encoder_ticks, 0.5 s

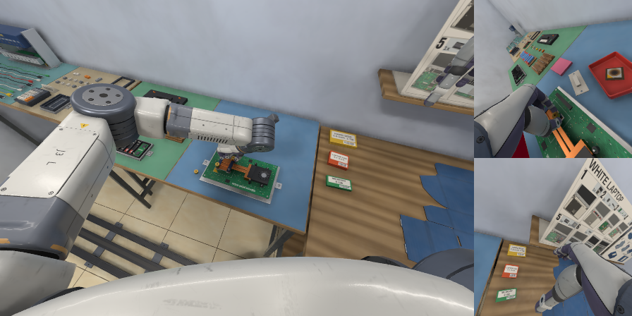R joints 138 82 -102 121 -106 114 -102, 410 -450 367, 0 0 -100, 62 -79 0, 96, tips 15 -12 123, 21 106 124, 4 106 125, -13 107 122, -28 104 102. L joints 87 2 -106 94 62 -103 140, 496 -26 62, 0 0 -100, -68 -73 0, 3, tips 16 -34 124, 16 -59 125, 7 -45 63, -10 -43 56, -22 -42 51. Torso joints 688. Base. Head -5 54. Camera 123 -7 570, 59 -5 -81, -9 -100 0
3615,2986,886,3422,843,3344,882,96,15,-12,123,21,106,124,4,106,125,-13,107,122,-28,104,102,3036,2070,846,3117,2756,873,3646,3,16,-34,124,16,-59,125,7,-45,63,-10,-43,56,-22,-42,51,688,0,0,2048,1990,2661

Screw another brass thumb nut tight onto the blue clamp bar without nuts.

3623,2975,893,3408,851,3354,874,96,15,-12,123,21,106,124,4,106,125,-13,107,122,-28,104,102,3140,2276,745,3324,2571,1383,3036,0,16,-45,121,18,-49,122,7,-45,63,-11,-42,56,-21,-42,51,676,0,0,2048,1990,2661
